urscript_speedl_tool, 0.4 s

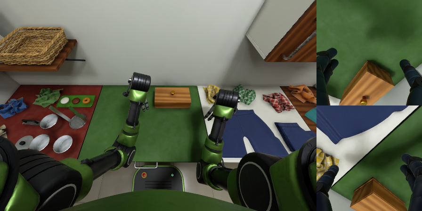R 337 632 368, 0 100 7, -64 5 -76, 119, tips 0 -68 145, 12 67 146, -12 68 147. L -107 596 417, 1 100 1, -48 0 88, 119, tips 0 68 145, 12 -68 147, -12 -67 147. Base. Head 0 57. Camera 1565, 0 84 54, 100 0 0

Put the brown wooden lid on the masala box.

speedl(in_tool([-0.001, 0.001, 0.000, 0.00, 0.00, 0.00]), a=5) # right
rq_move(14) # right
set_thumb([0.000, 0.000, 0.000]) # right
set_index([0.000, 0.000, 0.000]) # right
set_middle([0.000, 0.000, 0.000]) # right
speedl(in_tool([0.085, 0.001, 0.001, -0.01, 0.01, -0.04]), a=5) # left
rq_move(16) # left
set_thumb([0.000, 0.000, 0.000]) # left
set_index([0.000, 0.000, 0.000]) # left
set_middle([0.000, 0.000, 0.000]) # left
set_base([0.000, 0.000, 0.000])
set_head([0.00, 0.00])
